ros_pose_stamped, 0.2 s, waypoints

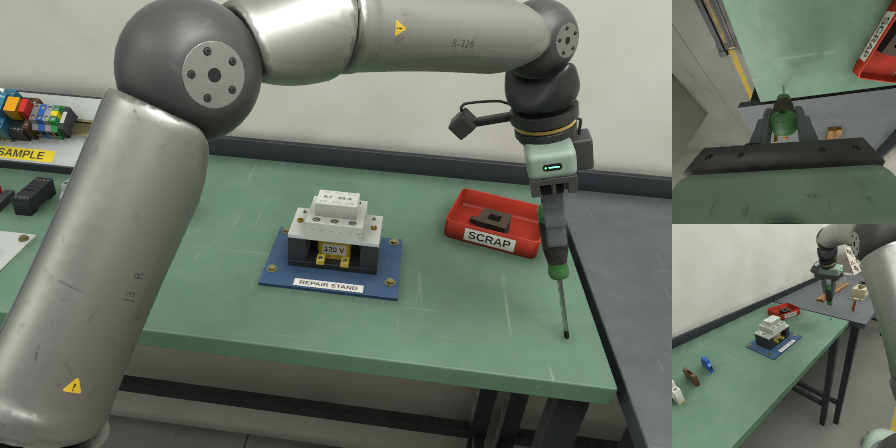R 459 -451 166, -2 -29 -96, 100 -6 0, 31. Camera -161 -262 535, 84 9 -54, 14 -99 4
pose: {position: {x: 0.4592, y: -0.4514, z: 0.1658}, orientation: {x: 0.720, y: 0.679, z: -0.108, w: 0.100}}
gripper: {position: 0.0311}

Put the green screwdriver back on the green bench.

pose: {position: {x: 0.4617, y: -0.4179, z: 0.1480}, orientation: {x: 0.723, y: 0.681, z: -0.080, w: 0.079}}
gripper: {position: 0.0224}
